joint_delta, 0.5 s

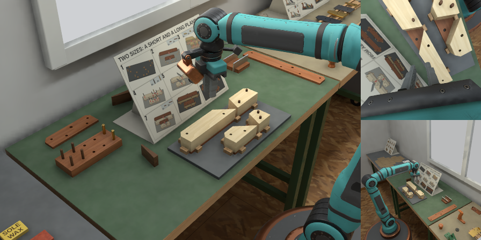R joints 21 -13 109 -1 84 -61, 487 -167 992, -1 -1 -100, -65 76 0, 26. Base. Camera 340 978 1730, 17 -79 -60, -98 -20 -1

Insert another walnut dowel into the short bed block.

R381576431505492618500 B500500500
